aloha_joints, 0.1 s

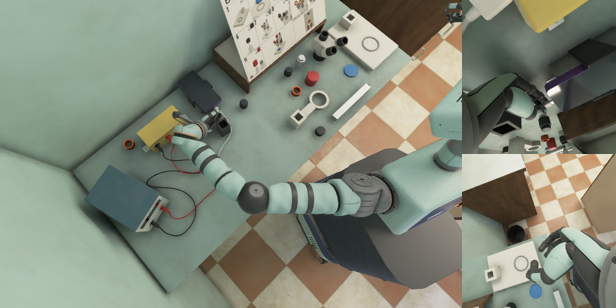R joints 140 93 -82 116 -120 121 -36, 529 -276 262, 72 35 -60, -27 -66 -70, 12, tips 14 22 91, 14 56 91, 5 37 62. L joints 70 94 -65 60 -50 90 -109, 598 486 43, 54 -84 -8, 17 1 99, 0, tips 6 -32 103, 18 -43 105, 3 -46 106. Torso joints 91. Base. Camera 209 615 940, 24 -12 -96, -40 -91 1
[1.214, 1.637, -1.136, 1.039, -0.879, 1.563, -1.897, 0.00, 0.006, -0.032, 0.103, 0.018, -0.043, 0.105, 0.003, -0.046, 0.106, 2.448, 1.625, -1.429, 2.018, -2.099, 2.113, -0.624, 0.15, 0.014, 0.022, 0.091, 0.014, 0.056, 0.091, 0.005, 0.037, 0.062, 0.091, 0.000, 0.000, 0.000]

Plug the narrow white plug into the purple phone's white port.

[1.221, 1.629, -1.136, 1.023, -0.887, 1.572, -1.901, 0.00, 0.010, -0.055, 0.093, 0.016, -0.027, 0.097, 0.004, -0.036, 0.100, 2.447, 1.625, -1.429, 2.018, -2.099, 2.112, -0.624, 0.15, 0.014, 0.022, 0.091, 0.014, 0.056, 0.091, 0.005, 0.037, 0.062, 0.091, 0.000, 0.000, 0.000]
